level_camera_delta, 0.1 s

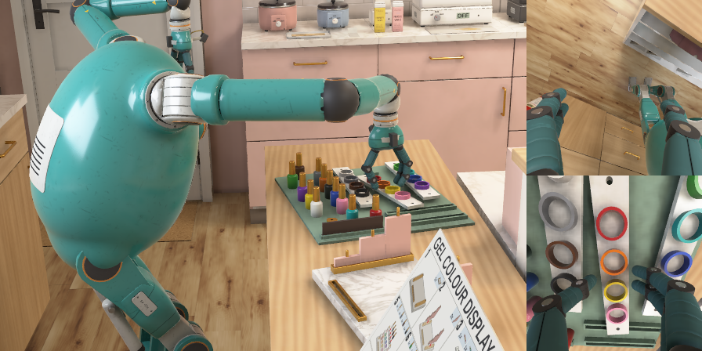R 280 708 1861, 3 100 -4, 94 -1 35, 49, tips 0 -33 145, 12 33 147, -12 32 147. L -253 532 2296, 0 100 0, 42 0 -91, 126, tips 0 75 145, 12 -74 147, -12 -74 147. Base. Camera 750, -1 34 94, 100 4 0

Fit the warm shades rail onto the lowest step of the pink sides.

R500505500500500500501t500500500i500500500m500500500 L500500500 B500500500
